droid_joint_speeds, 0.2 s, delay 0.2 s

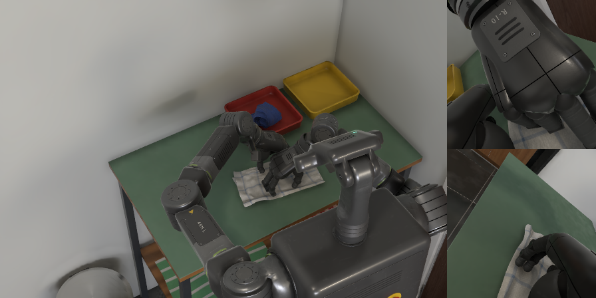R joints 35 27 -26 109 65 -91 -39, 427 -105 15, 4 0 -100, 13 99 1, 50, tips 15 14 124, 23 79 126, 6 79 125, -10 40 66, -21 39 59. L joints 78 3 -81 59 101 -63 -51, 506 -116 15, -3 -1 -100, 14 99 -1, 51, tips 15 -13 125, 24 -79 126, 6 -80 125, -10 -40 66, -21 -39 60. Torso joints 242. Base. Camera -581 574 1588, 58 -29 -76, -45 -89 -1

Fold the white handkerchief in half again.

[0.00, 0.00, 0.00, 0.00, 0.00, 0.00, 0.00, 0.61, 0.001, 0.039, 0.002, -0.004, -0.041, 0.003, 0.003, -0.043, 0.001, 0.000, 0.000, 0.000, 0.000, 0.000, 0.000, 0.01, 0.00, 0.00, 0.01, 0.00, -0.01, 0.01, 0.60, 0.000, -0.036, -0.001, 0.000, 0.046, 0.004, 0.000, 0.041, -0.001, 0.000, 0.000, 0.000, 0.000, 0.000, 0.000, 0.000, 0.000, 0.000, 0.00]
